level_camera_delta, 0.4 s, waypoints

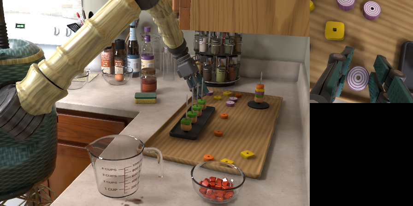R 198 522 1508, 47 86 -19, -36 -1 -93, 35. Base. Camera 1490, 0 36 93, 100 0 0

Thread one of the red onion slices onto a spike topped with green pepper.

R488425469500500500496 B500500500
